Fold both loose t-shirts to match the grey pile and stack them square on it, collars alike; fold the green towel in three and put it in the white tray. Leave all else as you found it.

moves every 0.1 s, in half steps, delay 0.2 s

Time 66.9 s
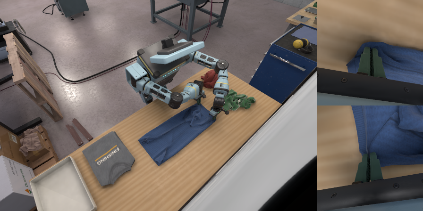C553 R590802478517596480422500437003e528733436 L615801437506600492422500438003e628724513

hold
L501508502
hold
hold
L501510502
hold
L501508502
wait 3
L501506502
R500502500501502502500 L501504502
R499500498 L500502500503500501500
R499498498 L500500500
R499496498 L499498498
R496492498 L496494498
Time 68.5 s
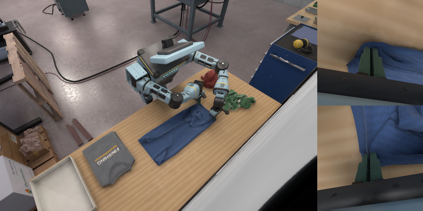C553 R589802478516597480421500438003e528733436 L615801437505600493422500438003e628724513

R487474491501498497500 L486476490500500496500
R478454483498498494500 L478456481497500492500
R473444479499498491500 L473444477496500490500
R473444479500498493500 L473444477498498489500
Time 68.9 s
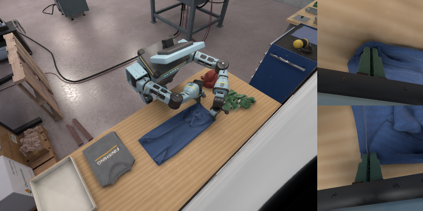C553 R588798477517596480422501438003e527731433 L613797436507599493422502438003e628722512

R474444478498498494500 L473446477498498489500
R474444478498500494500 L473446477499500491500e482464476
R473444479498500494500 L474444478497500492500e481464474
R476448480498498494500 L477448479496500490500e482466478
